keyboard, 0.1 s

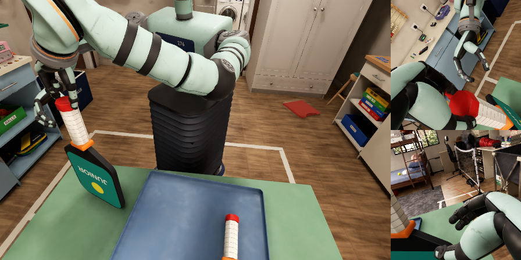R -344 330 450, 67 53 -52, -62 0 -79, 36, tips 13 15 105, 18 63 106, 4 63 106. L -262 230 374, 1 100 0, 89 0 -45, 21, tips 12 -16 104, 12 -61 105, 5 -37 53. Base. Camera 599, 3 62 79, 100 -5 0

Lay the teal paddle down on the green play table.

R> a1 r5 w2 i1 L> a2 f2 s1 q3 x15
